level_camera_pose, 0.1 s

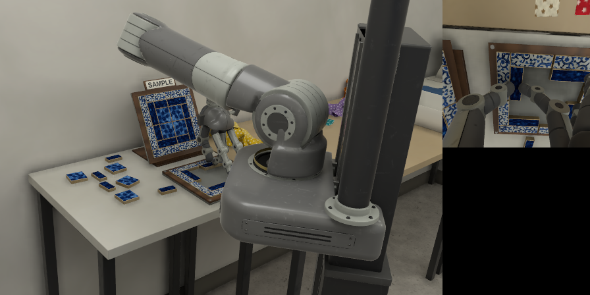R 11 641 1450, 0 100 0, 65 0 -76, 6, tips 0 -15 176, 30 118 162, 0 14 178, -30 118 163. Base. Camera 1482, 2 39 92, 100 -6 0
R503660612500600500565500424006t500500500i500500500m500500500r500500500 B500500500

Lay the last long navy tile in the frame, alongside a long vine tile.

R503660612500600500565500424014t500496500i500507494m500504500r500507494
